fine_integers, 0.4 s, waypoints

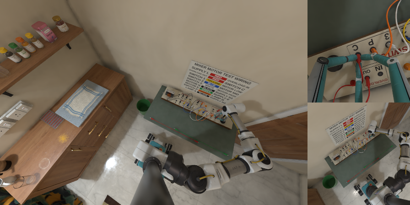R 634 -416 835, 5 0 -100, 76 64 4, 10, tips 0 -11 200, 10 6 200, -10 6 200. Base. Camera 56 19 1871, 37 20 -91, 46 -89 -1
63401,-41649,83537,13049,28033,347,993,0,-1095,19999,967,578,19970,-1032,588,20000,0,0,0

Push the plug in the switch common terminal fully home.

63341,-41688,83487,13039,28041,315,0,0,458,19503,-718,-392,19335,703,-422,19306,-1,-7,5
